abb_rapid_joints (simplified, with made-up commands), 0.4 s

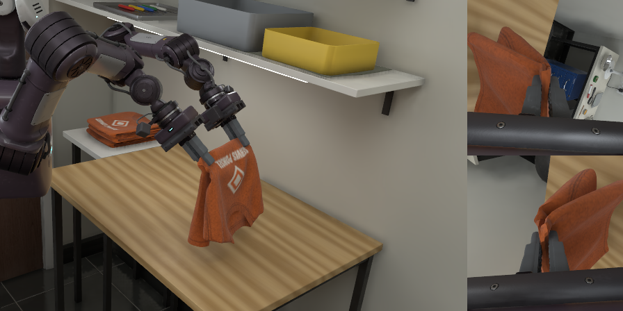R joints -19 146 51 130 -80 4 122, 476 -244 262, 62 -38 -69, -46 53 -71, 8. L joints 117 12 -95 82 -52 6 30, 597 -138 262, 47 -53 -71, 46 -53 71, 8. Torso joints 596. Base. Camera 169 -1290 722, 31 87 -37, 95 -29 10
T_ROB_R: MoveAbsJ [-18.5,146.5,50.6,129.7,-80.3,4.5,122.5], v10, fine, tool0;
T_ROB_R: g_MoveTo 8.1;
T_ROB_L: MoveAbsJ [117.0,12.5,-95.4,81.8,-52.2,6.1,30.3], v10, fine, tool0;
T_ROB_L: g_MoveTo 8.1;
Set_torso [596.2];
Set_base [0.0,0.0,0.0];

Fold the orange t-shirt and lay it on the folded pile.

T_ROB_R: MoveAbsJ [-22.6,146.7,52.1,128.7,-80.8,-4.2,118.4], v80, fine, tool0;
T_ROB_R: g_MoveTo 5.1;
T_ROB_L: MoveAbsJ [115.4,17.3,-95.4,87.4,-48.4,-2.3,33.5], v80, fine, tool0;
T_ROB_L: g_MoveTo 7.6;
Set_base [0.0,-0.1,0.0];
